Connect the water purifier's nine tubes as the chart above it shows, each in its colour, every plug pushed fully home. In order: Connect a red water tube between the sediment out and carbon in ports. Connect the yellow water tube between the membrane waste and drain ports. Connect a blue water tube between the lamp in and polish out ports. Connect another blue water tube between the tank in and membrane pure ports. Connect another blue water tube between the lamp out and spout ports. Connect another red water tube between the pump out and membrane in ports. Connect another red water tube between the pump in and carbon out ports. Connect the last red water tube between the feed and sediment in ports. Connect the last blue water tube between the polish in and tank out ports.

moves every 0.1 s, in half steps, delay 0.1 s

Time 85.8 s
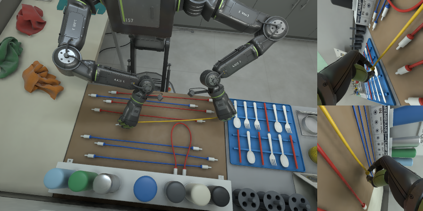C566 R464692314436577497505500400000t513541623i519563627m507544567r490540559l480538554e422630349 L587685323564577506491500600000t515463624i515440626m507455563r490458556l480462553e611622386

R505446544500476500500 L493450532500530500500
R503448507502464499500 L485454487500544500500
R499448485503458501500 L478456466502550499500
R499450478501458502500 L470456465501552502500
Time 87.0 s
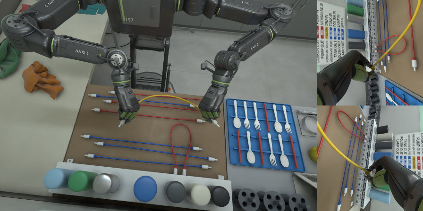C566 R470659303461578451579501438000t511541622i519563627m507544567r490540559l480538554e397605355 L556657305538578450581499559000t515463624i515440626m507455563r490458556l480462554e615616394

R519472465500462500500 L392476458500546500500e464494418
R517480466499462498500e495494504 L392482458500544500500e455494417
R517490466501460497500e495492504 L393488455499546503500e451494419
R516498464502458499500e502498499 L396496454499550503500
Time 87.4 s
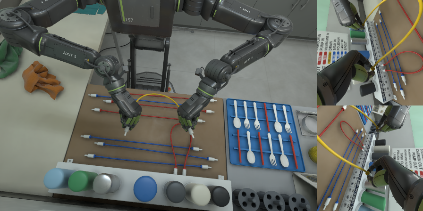C566 R475654295477578442593501464000t511541622i519563627m507544567r490540559l480538554e394601357 L532653294518578440596499528000t515463624i515440626m507455563r490458556l480462554e607614377

R515510456500460500500e514506491 L403510448498548501500
R512532446499464498500 L413530441500542500500
R504560438499478498500 L439560436501528502500
R500582438499492498500 L466582437
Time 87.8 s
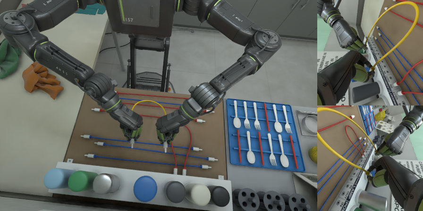C566 R479658283494578438600500490000t511541622i519563627m507544567r490540559l480538554e397602355 L511658281497579438600499495000t515463624i515440626m507455563r490458556l480462554e593615360

R498588453 L485588450
R497578466 L495578467497500499500
R498556481 L500556482
R499538494e519528493 L500538491
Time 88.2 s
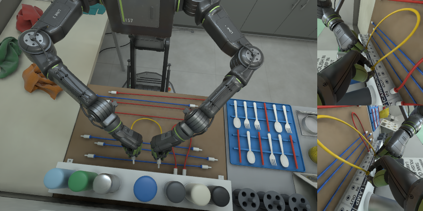C566 R479677272495579439600500492000t511541622i519563627m507544567r490540559l480538554e403616352 L508676270495579439600500492000t515463624i515440626m507455563r490458556l480462554e583626353

R498518501e512512497 L499518498e489512494
L499504503e494500496
Le496496497
hold
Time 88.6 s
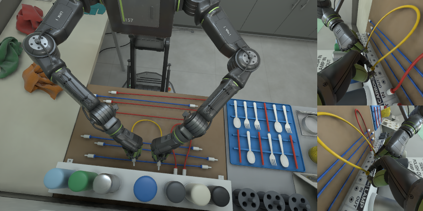C566 R479680272495578438600500492000t511541622i519563627m507544567r490540559l480538554e405618351 L508680269495578438600500492000t515463624i515440626m507455563r490458556l480462554e581628352

R499498503
hold
hold
hold
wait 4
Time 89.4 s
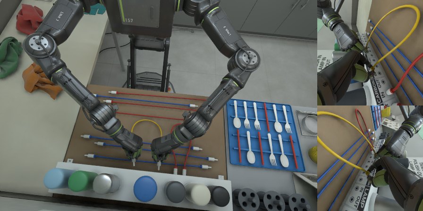C566 R479681272495578438600500492000t511541622i519563627m507544567r490540559l480538554e405619351 L508680269495578438600500492000t515463624i515440626m507455563r490458556l480462554e581628352

hold
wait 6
R497516504498510501500
R495534504498522501500
R498536505498524501500
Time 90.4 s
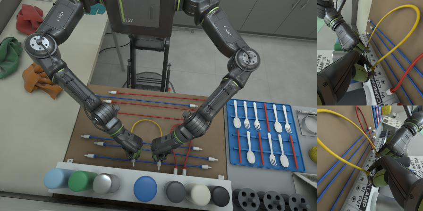C566 R478683271491578438599500486000t511542622i519563627m507544567r490540559l480538554e406619351 L508680269495578438600500492000t515463624i515440626m507455563r490458556l480462554e581628352

R498530505496522500500e511536499
R497528504496520500500
R496524502496518500500
R496518497
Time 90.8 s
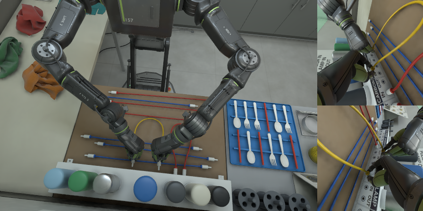C566 R477691272481577439596500470000t510542622i519563627m507544567r490540559l480538554e407625351 L509680269495578438600500492000t515463624i515440626m507455563r490458556l480462554e581628352

R497508493
R498502490
R498500492
R497498493
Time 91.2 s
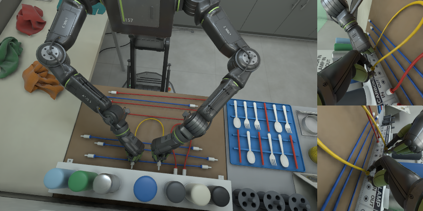C566 R477693270479576439595500468000t510542622i519563627m507544567r490540559l480538554e409629351 L508680269495578438600500492000t515463624i515440626m507455563r490458556l480462554e581628352

R497496495
R497496495
hold
R497496499
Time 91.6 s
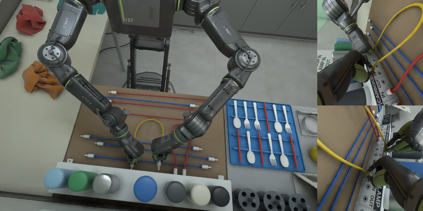C566 R477693268479576439595500468000t510542622i519563627m507544567r490540559l480538554e411629351 L508680269495578438600500492000t515463624i515440626m507455563r490458556l480462554e581628352

hold
hold
hold
hold
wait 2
